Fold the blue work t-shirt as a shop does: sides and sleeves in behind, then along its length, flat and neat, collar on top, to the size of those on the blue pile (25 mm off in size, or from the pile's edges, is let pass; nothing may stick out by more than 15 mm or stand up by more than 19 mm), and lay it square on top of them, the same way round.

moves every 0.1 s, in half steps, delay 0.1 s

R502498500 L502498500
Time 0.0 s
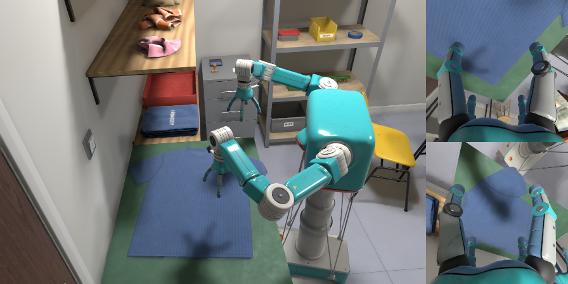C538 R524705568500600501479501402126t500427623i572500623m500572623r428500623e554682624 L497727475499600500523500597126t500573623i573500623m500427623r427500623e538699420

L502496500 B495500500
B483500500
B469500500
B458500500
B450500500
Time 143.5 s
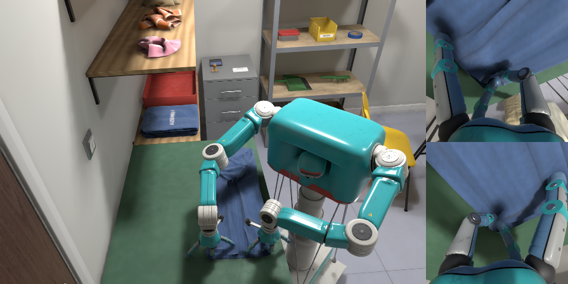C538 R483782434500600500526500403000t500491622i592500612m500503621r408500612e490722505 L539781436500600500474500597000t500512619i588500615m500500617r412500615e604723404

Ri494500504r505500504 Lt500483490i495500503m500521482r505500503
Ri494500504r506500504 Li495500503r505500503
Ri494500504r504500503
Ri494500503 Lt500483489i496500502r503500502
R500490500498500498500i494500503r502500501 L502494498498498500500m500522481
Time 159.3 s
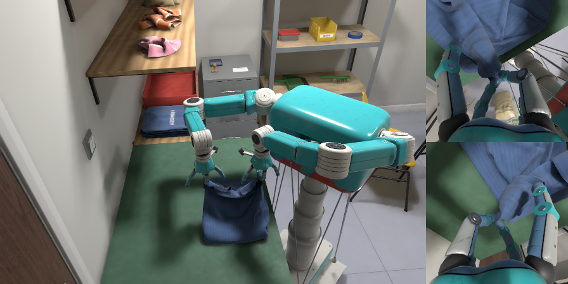C538 R480736485501600500525500403000t500491622i575500622m500502620r422500621e468693555 L536735486500600500474500597000t500512620i576500622m500501618r425500622e581666432

R504498494500498500500 L504496498 B500499491
R504498492 L504498496500498500500 B500499489
R504498490500498500500 L504498496500496500500 B500499488
R504496488500496500500 L504498496500496500500 B500498488
R507496484500494500500 L504498492500496500500 B500498488
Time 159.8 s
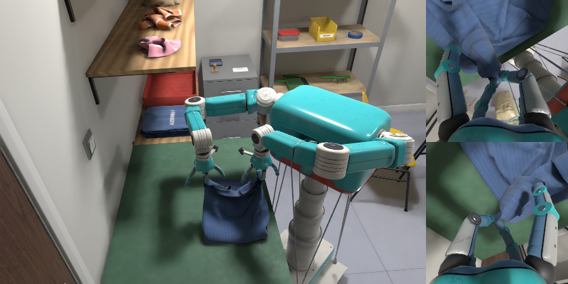C538 R479736487500600500524500403000t500491622i575500622m500502620r422500621e470693557 L536735487500600500475500597000t500512620i576500622m500501618r425500622e579666431

R507498482500494500500 L506498490500496500500 B500497486
R505498482500496500500 L506496490500496500500 B500497485
R507496480500496500500 L506496492500494500500 B500496484
R507496478500494500500 L506498490500494500500 B500495483
R507496476498494500500 L506498488500494500500 B500495482
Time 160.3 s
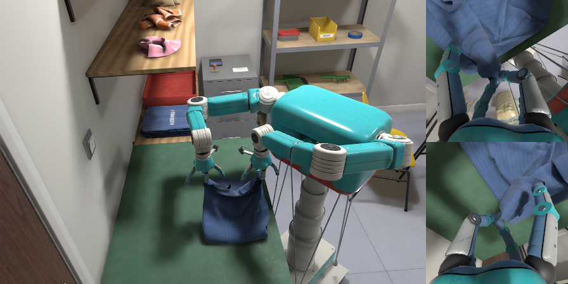C538 R479736487501600501523500403000t500491622i575500622m500502620r422500621e473694558 L535735488500600500476500597000t500512620i576500622m500501618r425500622e576665430

R507498476500494502500 L506496488500494500500 B500494482
R507498474500492502500 L506498488500494500500 B500493481
R509496472500492500500 L509498486500492500500 B499492480
R509496470500492500500 L509496486500492500500 B499491481
R509496470500492500500 L509496486500492500500 B499490478
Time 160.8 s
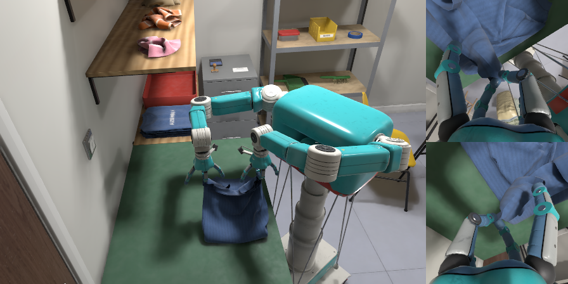C538 R479736488500600500523500403000t500491622i575500622m500502620r422500621e477694559 L535735488500600500477500597000t500512620i576500622m500501618r425500622e571665428

R509498470500494500500 L507498486500492500500 B499489478
R509498468500492500500 L507498484500492500500 B498488477
R509496468500490500500 L509498482500492500500 B498487478
R511496466500492502500 L511498482500490500500 B499486476
R509498466498492502500 L511498484500490500500 B499485476
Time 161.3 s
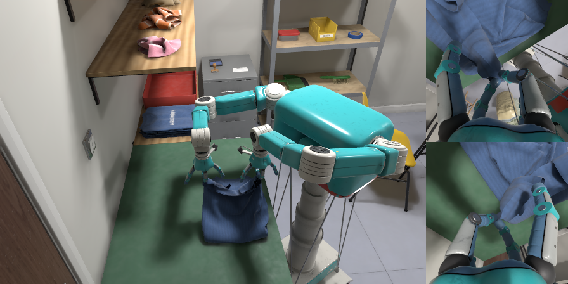C538 R479736489501600501522500403000t500491622i575500622m500502620r422500621e482694559 L535735488500600500478500597000t500512620i576500622m500501618r425500622e566664425

R509498464498490500500 L509498482500492500500 B498484478
R511496462500490500500 L511496480500490500500 B498483477
R513496462500490500500 L513496482500490500500 B498482475
R511498466500490500500 L511498484500490500500 B498481477
R509498464500490500500 L509498482500490500500 B497480476
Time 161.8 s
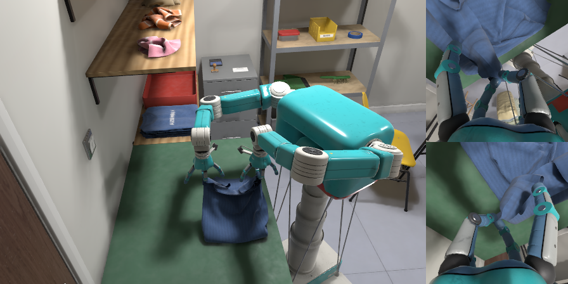C538 R478736489501600500522500402000t500491622i575500622m500502620r422500621e487694559 L535735488500600500478500597000t500512620i576500622m500501618r425500622e560663423

R509496462500492500500 L509498482498492500500 B497479476
R513496464500492502500 L513496482498492500500 B498478473
R511496468500490502500 L511496484500490500500e509488486 B498477476
R510498460500490500500 L507498480500488500500 B497475481
R514496454500490500500 L511496476500490500500 B497475478
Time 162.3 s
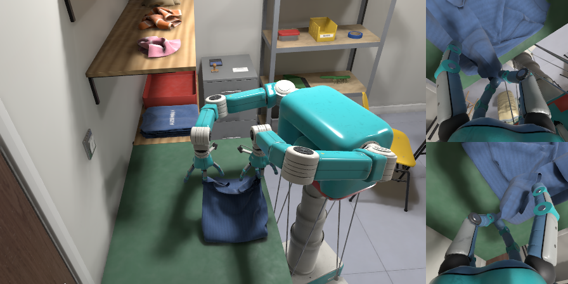C538 R478736490500600500521500402000t500491622i575500622m500502620r422500621e493693559 L534735489500600500478500598000t500512620i576500622m500501618r425500622e553661422

R515496465500490500500 L515496483500492500500 B497474476
R509496472498492500500 L510498488500492500500 B497472479
R509498466500492500500 L509498484500490500500 B496471478
R511498464500490502500 L511498482500490500500 B496470479
R513496466500490502500 L513496482500492500500 B496470476
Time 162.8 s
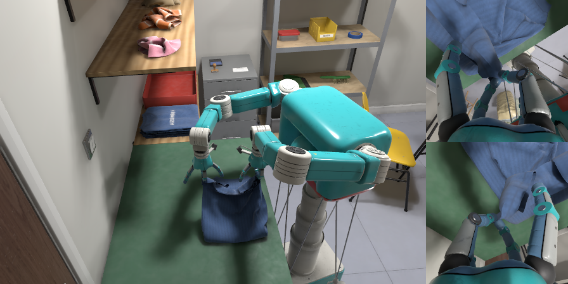C538 R478736489501600500522500402000t500491622i575500622m500502620r422500621e499692556 L534735488500600500477500597000t500512620i576500622m500501618r425500622e547660420

R509496474500494500500 L510498488500494500500 B497468479
R509498470500492500500 L509498486500492500500 B497467481
R509498466500490500500 L507498482500490500500 B496466487
R514496460500490500500 L511496480500490500500 B495465486
R515494471500492500500 L515496487500492500500 B496465480
